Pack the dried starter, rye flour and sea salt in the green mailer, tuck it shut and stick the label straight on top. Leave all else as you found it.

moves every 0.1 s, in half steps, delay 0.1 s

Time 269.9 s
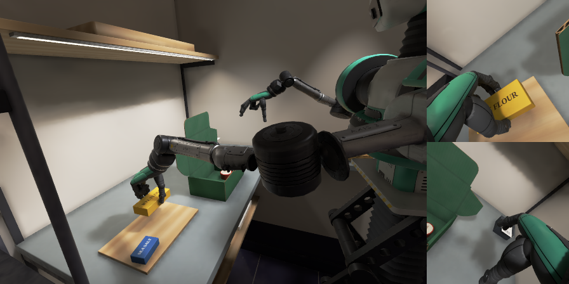C517 R546547491478597510411476540096t515488623i523606624m506606625r490540566l479539560e653544490 L446587390499600500594501466050t515487624i524421625m507421625r490460560l479460554e529533324

L600472492r500499498l500499498e505490416
L600474499500504497500e508490436
L598478515500506497500e506496462
L594482535r500499499l500499499e502498487
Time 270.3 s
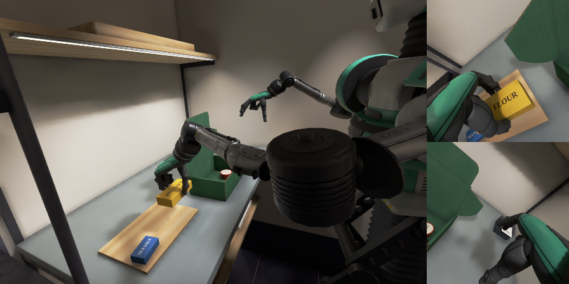C517 R546547491478597510411476540096t515488623i523606624m506606625r490540566l479539560e653545490 L467580389499600500593501463050t515487624i524422625m507421625r490460558l478459552e530531306

L583488556498504499500
L567490577
L553496589500502497500t501485498r500499499
L544500592
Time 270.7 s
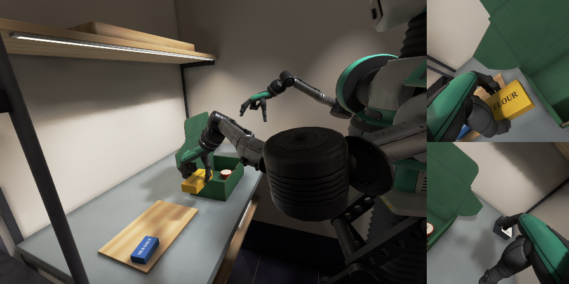C517 R546547491478597510411476540096t515488623i523606624m506606625r490540566l479539560e653545490 L483578403499600500592501461050t515487624i524422625m507421625r490459557l478459551e530531309

L540500594e498498583
L540500594500502500500r499499499e502496584
L539498591e507496585
L537500585
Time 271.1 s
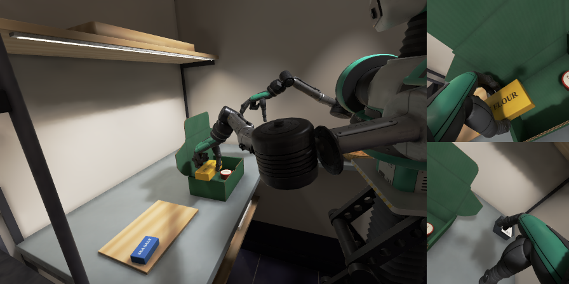C517 R546547491478597510411476540096t515488623i523606624m506606625r490540566l479539560e653544490 L492579423500600500592500460050t515487624i524422625m507421625r490458556l478459551e529531326

L529498569
L521500548
L511500526502502501500
hold
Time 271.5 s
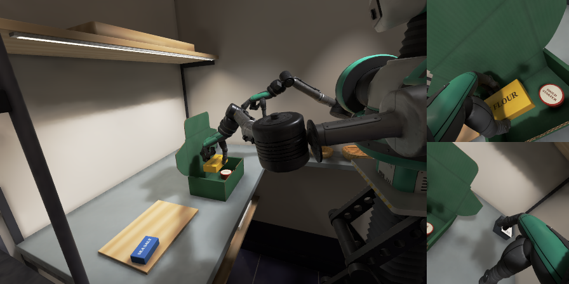C517 R546547491478597510411476540096t515488623i523606624m506606625r490540566l479539560e653545491 L497579436500600500592500460050t515487624i524422625m507421625r490457556l478458551e532531341

L500498497500500500500
hold
hold
L499522502
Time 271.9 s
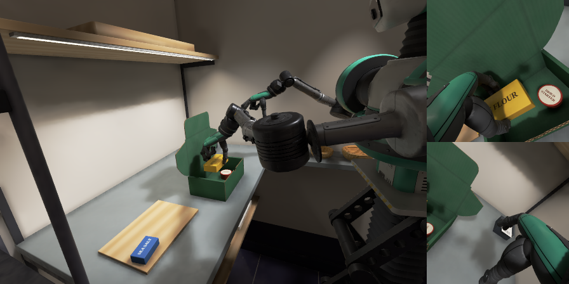C517 R546547491478597510411476540096t515488623i523606624m506606625r490540566l479539560e653545490 L497579436500600500591500460050t515487624i524422625m507421625r490457556l478458551e532532342

L499550502
L499574502
L500582500e511530506
L500572500e511524506
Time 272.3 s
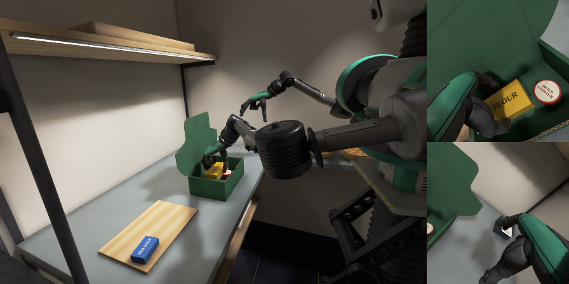C517 R546547491478597510411476540096t515488623i523606624m506606625r490540566l479539560e653545490 L497591437500600500592499460050t515487624i524422625m507421625r490457556l478458551e534536342

L500556500e509522504
L501542498e508518503
L501528498
L500512500
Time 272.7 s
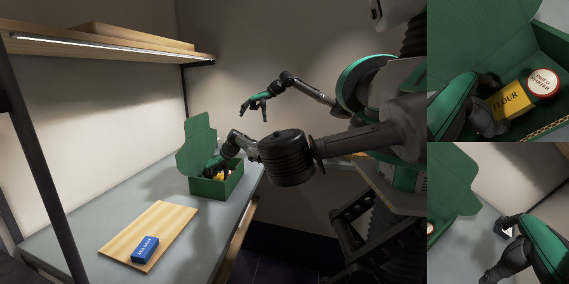C517 R546547491478597510411476540096t515488623i523606624m506606625r490540566l479539560e653545490 L497603437500600500592500460050t515487624i524422625m507421625r490457556l478458551e536541344

L500504500
hold
hold
Lt502485498m499507499
hold
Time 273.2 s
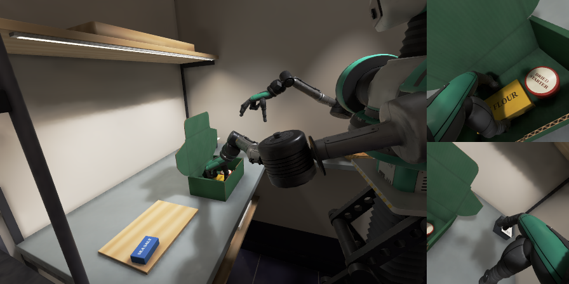C517 R546547491478597510411476540096t515488623i523606624m506606625r490540566l479539560e653545490 L497604437500600500592500460050t515487624i524422625m507421625r490457556l478458551e536542344

hold
L500498497
hold
hold
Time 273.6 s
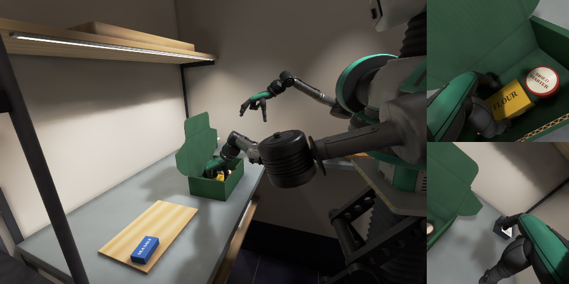C517 R546547491478597510411476540096t515488623i523606624m506606625r490540566l479539560e653545490 L497604437500600500591500460050t515487624i524421625m506421625r490457556l478458551e536542344

L500498500
Lt500488499i500506499m500505499
L500500500t500496500i500502500m500502500
Lt500501500i500499500m500499500
Lt500501500i500499500m500499500
Lt500501500i500498500m500498500
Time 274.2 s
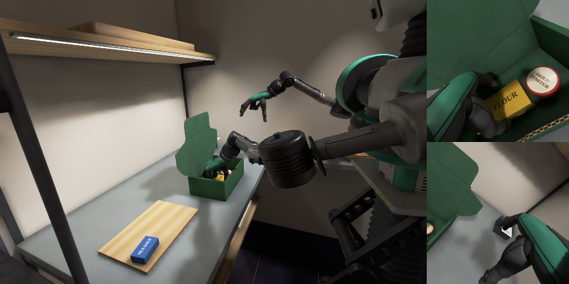C517 R546547491478597510411476540096t515488623i523606624m506606625r490540566l479539560e653545490 L497604437500600500592500460053t515488624i524421626m506421626r490457556l478458551e536542344

L500494500t500502500i500498500m500498500
L500484500t500505500i500494500m500494500r500501501l500501501
L500452500t500507500i500492500m500492500r501503503l500501504
L501420498t500505500r500502506l500501503
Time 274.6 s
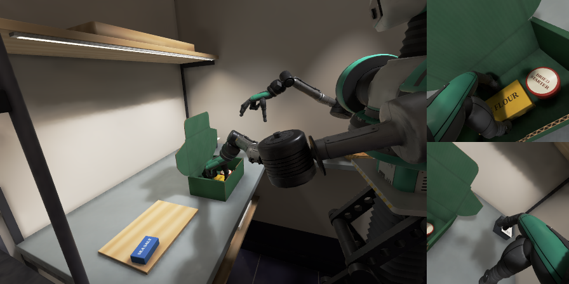C517 R546547491478597510411476540096t515488623i523606624m506606625r490540566l479539560e653545490 L497602437500600500591500460059t515491624i524417626m506417626r490458556l478459551e536541343

L499400494t500502500l501501505e481456489
L494400485r500500503l501501504e480454483
L482426457500498500500r500500502l501501504e480466460
L470456426500496500500r500500502
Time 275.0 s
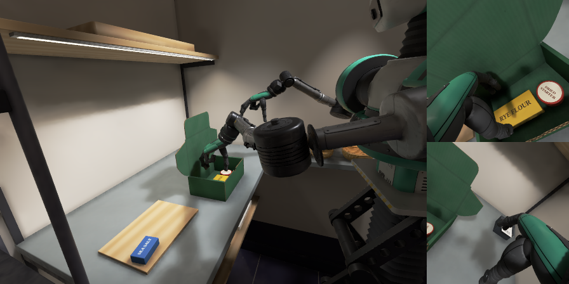C517 R546547491478597510411476540096t515488623i523606624m506606625r490540566l479539560e653545490 L496583435500600500592500460070t515496624i524411626m506411626r490460562l478460557e532533340

L462482407r500500502
L459496400498496499500r500500502l500500501
L459502397498496499500r500500502
L459502400500496500500e501494411
